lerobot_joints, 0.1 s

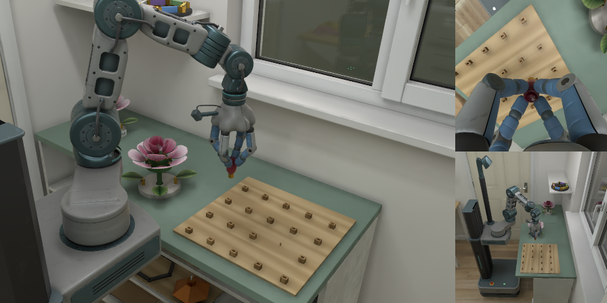R joints -47 85 7 114 0 59 -49, 435 -84 208, 1 -1 -100, 98 19 0, 19, tips 0 -19 157, 19 0 157, 0 19 157, -19 0 157. Torso joints 578. Base. Camera -416 -664 771, 73 51 -47, 59 -81 4
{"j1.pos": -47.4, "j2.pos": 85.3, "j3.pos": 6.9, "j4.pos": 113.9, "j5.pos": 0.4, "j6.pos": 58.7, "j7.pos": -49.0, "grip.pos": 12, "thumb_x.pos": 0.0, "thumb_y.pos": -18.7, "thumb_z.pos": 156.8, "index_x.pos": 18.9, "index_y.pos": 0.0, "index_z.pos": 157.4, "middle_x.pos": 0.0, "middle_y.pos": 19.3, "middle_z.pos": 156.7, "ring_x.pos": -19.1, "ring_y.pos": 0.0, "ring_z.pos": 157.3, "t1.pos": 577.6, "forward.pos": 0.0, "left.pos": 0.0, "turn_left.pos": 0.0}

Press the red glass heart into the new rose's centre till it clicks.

{"j1.pos": -53.2, "j2.pos": 82.1, "j3.pos": 2.6, "j4.pos": 115.3, "j5.pos": 0.3, "j6.pos": 62.3, "j7.pos": -23.9, "grip.pos": 3, "thumb_x.pos": 0.0, "thumb_y.pos": -10.2, "thumb_z.pos": 152.5, "index_x.pos": 4.0, "index_y.pos": 0.0, "index_z.pos": 149.9, "middle_x.pos": 0.0, "middle_y.pos": 5.8, "middle_z.pos": 149.7, "ring_x.pos": -4.2, "ring_y.pos": 0.0, "ring_z.pos": 149.9, "t1.pos": 577.7, "forward.pos": 0.2, "left.pos": 0.0, "turn_left.pos": 0.0}
